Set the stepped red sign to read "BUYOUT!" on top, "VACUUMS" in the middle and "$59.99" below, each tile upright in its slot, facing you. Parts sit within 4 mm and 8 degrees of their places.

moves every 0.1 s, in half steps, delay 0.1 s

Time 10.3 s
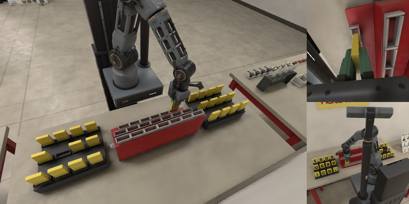C550 R534642369499600500540500408011e481535406

hold
hold
R497500501
R493500500
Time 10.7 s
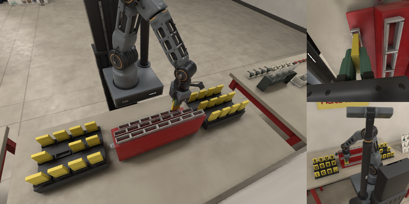C550 R534642370500600500539500408011e482535406

R493508500
R497518501
R500524500
R500524500
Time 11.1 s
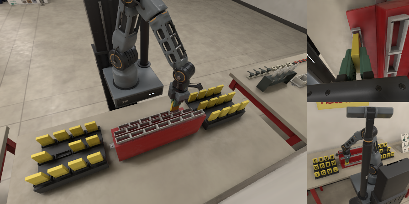C550 R533645370500600500539500408011e483536405

R500522500
R500518500
R500512500
hold
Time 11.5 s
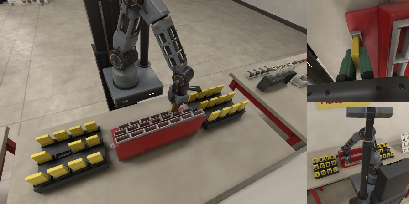C550 R533649370500600500539500408011e486537403

hold
R500502500500500500510
R500502500500500500508
hold
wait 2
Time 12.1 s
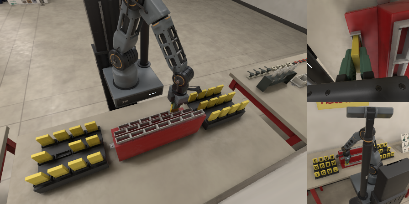C550 R533649370500600500539500408016e486537403

hold
R500492500500500500513
R500482500
R498464499
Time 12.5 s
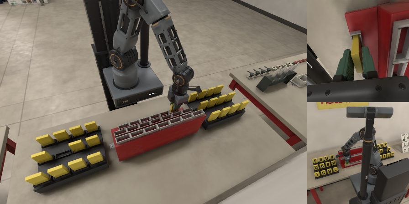C550 R533648370500600500539500408019e486537403

R493444496
R480438490
R460442481
R440458468
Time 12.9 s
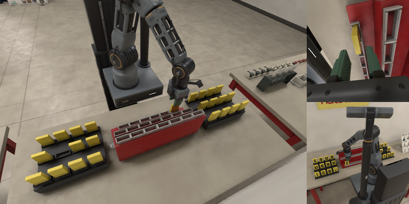C550 R530637368500600500539500408032e479534407

R422478458
R410492451
R404498447
R402500446
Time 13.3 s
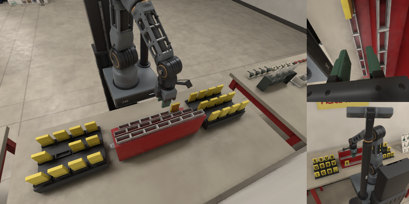C550 R514632359501600501539500408032e470533412

R403500444
R402500441
R403500440
R404502438
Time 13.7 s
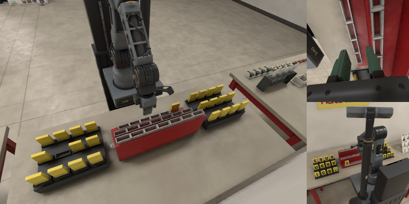C550 R493632347501600501539500408032e468533411

R407502437498500503500
R405500436
R405500436
R406500434
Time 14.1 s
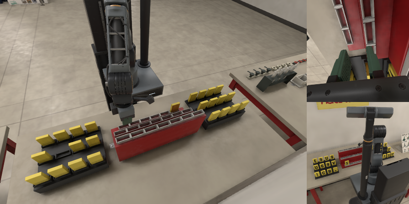C550 R474632335500600501539500408032e466533405

R408500431
R410500432
R409500429
R411500428
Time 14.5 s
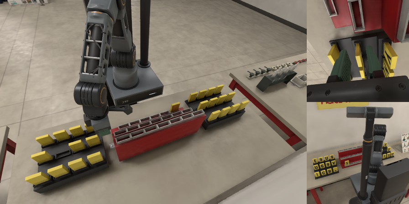C550 R455632321500600500539500408032e463536394

R412502429
R412502429
R414502425
R417502425
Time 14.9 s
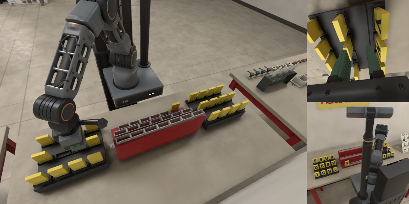C550 R436632306500600500539500408032e456542381

R417502425
R419502426
R422502428
R431504435
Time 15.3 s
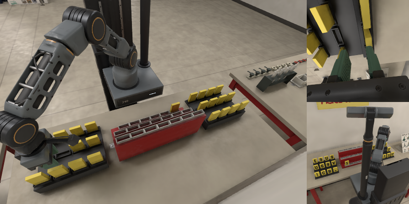C550 R419632290500600500539500408032e447553368

R446508446
R465508465
R484504484
hold
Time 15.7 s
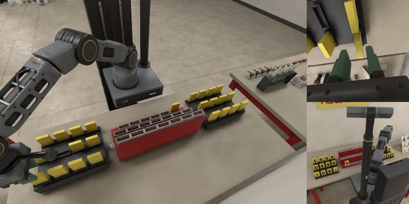C550 R409633281500600500539500408032e440566358

hold
hold
R501520498
R504540498500500500482
R502548497
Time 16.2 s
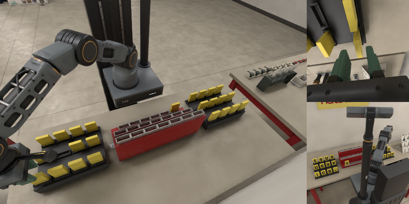C550 R409634281500600500539500408032e440567358

R501540498
R500522500
hold
hold
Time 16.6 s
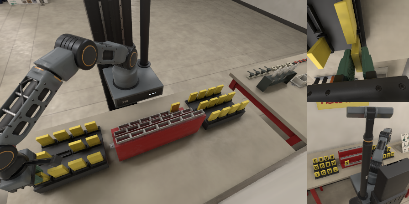C550 R410642280500600500539500408014e440569356

R500500500500500500486
hold
hold
hold
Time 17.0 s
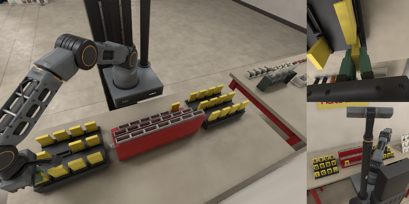C550 R410642280500600500539500408011e440569356

R500498500
R500488500
R500474500
R500450500
R501428503
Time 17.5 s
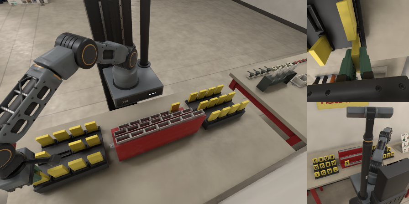C550 R410638280500600500539500408011e440569357

R509414508
R520418514
R537438527
R554460542
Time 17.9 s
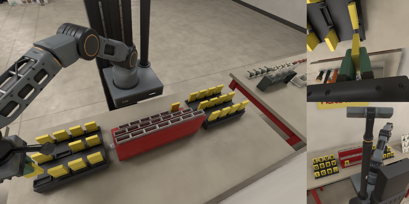C550 R412622282500600500539500408011e442563360

R572484555
R582500561
R585508565
R586508566
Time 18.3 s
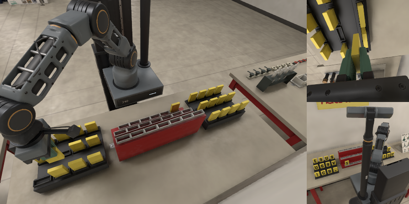C550 R428619294500600500539500408011e450549371

R589508565
R587508564
R586508566
R586508566
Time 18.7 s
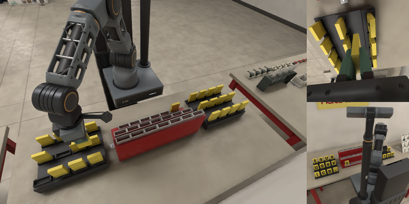C550 R446621308500600500539500408011e458540384

R587510564
R587508564
R589508565
R589508565
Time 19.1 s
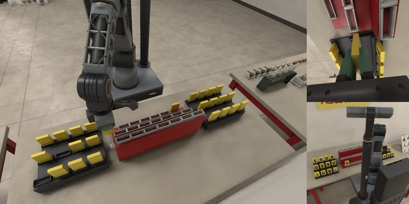C550 R465623322499600500539500408011e464535397

R587508564
R587508564
R587510564
R587512564
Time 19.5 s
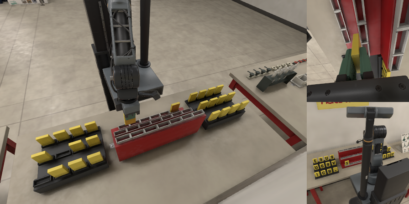C550 R483625336499600500539500408011e467533407

R586518563
R584526562
R583536559
R582542558
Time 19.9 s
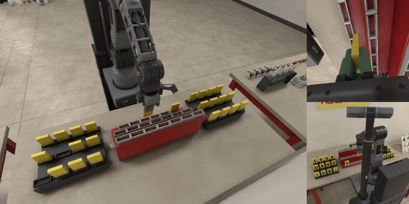C550 R501629350499600500539500408011e467533412

R578546556
R573546553
R560540543
R548532533
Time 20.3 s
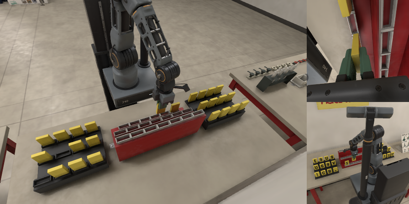C550 R516639361499600500539500408011e472533409

R527518516
R511506504499500497500
hold
R501500498
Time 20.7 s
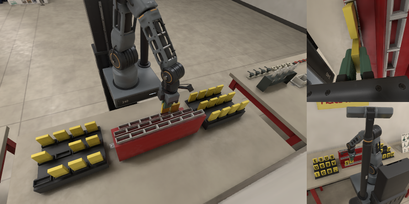C550 R521642365500600500539500408011e476534407

R501502498
R501510498
R502518501
R502524501
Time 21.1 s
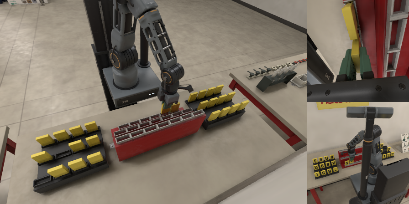C550 R521643364500600500539500408011e476534407

R500524500
R500522500
R500518500
R500512500
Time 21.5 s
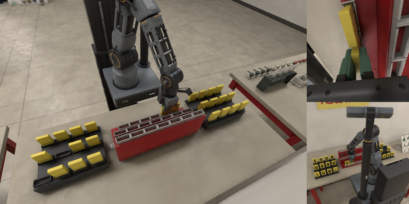C550 R521648365500600500539500408011e479535404

hold
hold
R500504500500500500510
R500504500500500500508
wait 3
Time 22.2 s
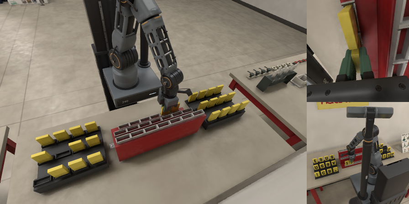C550 R521649365500600499539500408015e480535403

hold
R500492500501500498513
R500482500
R500464500500500500500
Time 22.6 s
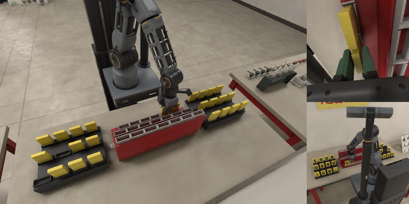C550 R521648365500600500539500408020e480535403

R504446500
R517440503
R535444507
R559460514
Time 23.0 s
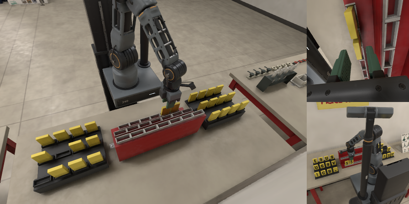C550 R523638365500600500539500408032e475534408

R579482520
R592498522
R599504522
R600506523
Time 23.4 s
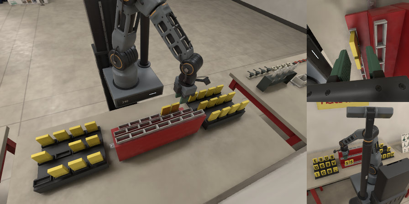C550 R540634369500600500539500408032e480535407

R602508524
R602508524
R602506524
R598506524
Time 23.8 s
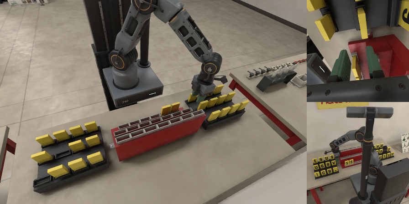C550 R562635374499600500539500408032e494540404

R594508522
R582510519
R568510515501500498500
R543506510
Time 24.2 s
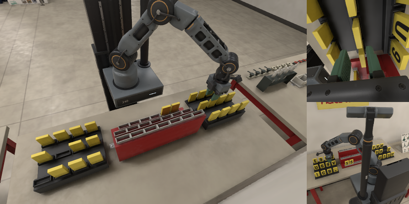C550 R580637379499600500539500408032e508547403

R520504505
hold
hold
hold
R499520497
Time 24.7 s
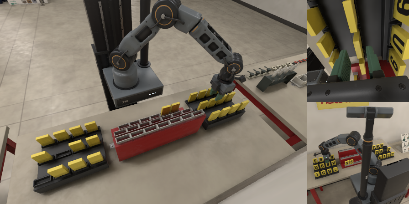C550 R585637380500600500539500408032e512550403

R499540497500500500482
R500548500
R500542500
R500526500
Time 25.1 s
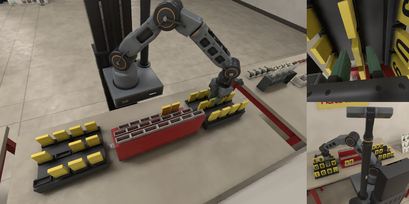C550 R585644379500600500539500408032e514552402

hold
hold
R500498500500500500485
hold
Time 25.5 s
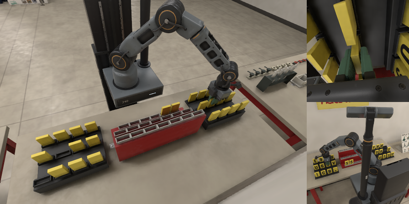C550 R585647379500600500539500408014e515553402

hold
hold
R498498499
R498488499
R500474500
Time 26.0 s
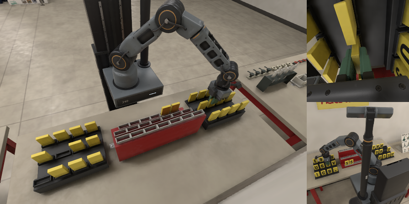C550 R584647379500600500539500408011e515553402

R500452500
R497432501
R491416499
R481416496
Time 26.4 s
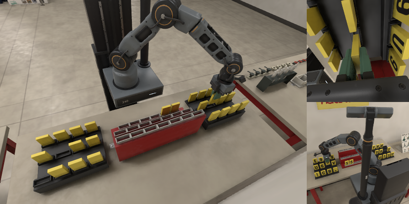C550 R584636379500600500539500408011e512550403

R462430489
R440454483
R420474478
R406490474
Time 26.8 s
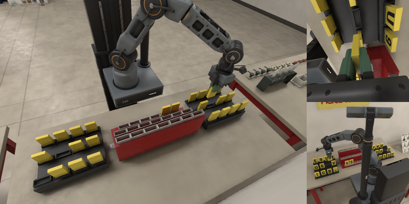C550 R575623377500600500539500408011e502543404

R398500471
R395502472
R395502472
R395500472
